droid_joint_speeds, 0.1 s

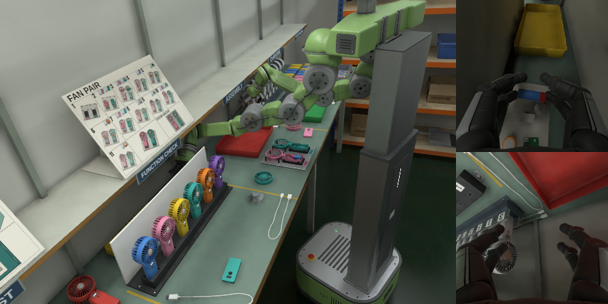R joints -21 9 49 57 131 98 89, 683 -47 171, 61 -11 -79, 18 98 0, 90, tips 19 -53 147, 18 54 146, -18 53 146, -18 -53 147. L joints 24 36 26 18 -20 -100 -141, 514 604 60, -31 71 -63, 92 40 0, 20, tips 19 20 144, 18 -16 143, -18 -31 146, -18 31 146. Torso joints 712. Base. Camera -540 1221 913, 65 -56 -51, -70 -71 -10

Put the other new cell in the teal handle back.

[0.00, 0.01, -0.01, -0.01, 0.00, 0.00, 0.00, 0.28, 0.000, 0.000, 0.000, 0.000, 0.000, 0.000, 0.000, 0.000, 0.000, 0.000, 0.000, 0.000, -0.55, -0.02, 0.01, -0.07, -0.06, -0.52, 0.61, 0.85, 0.000, 0.000, 0.000, 0.000, 0.000, 0.000, 0.000, 0.000, 0.000, 0.000, 0.000, 0.000, 0.000, 0.000, 0.000, 0.00]
